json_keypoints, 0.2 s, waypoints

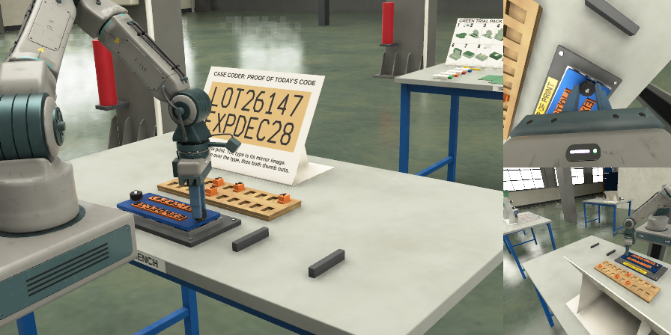R 410 -61 53, 0 -1 -100, -88 -47 1, 28. Base. Camera -540 -918 535, 76 57 -29, 59 -81 -5
{"arm": {"points": [410.5, -59.0, 173.4, 431.6, -49.1, 53.2, 388.9, -71.9, 53.6]}, "base": [0.0, 0.0, 0.000]}

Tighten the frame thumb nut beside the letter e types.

{"arm": {"points": [410.7, -61.0, 175.3, 439.5, -48.4, 55.3, 384.2, -77.3, 55.3]}}
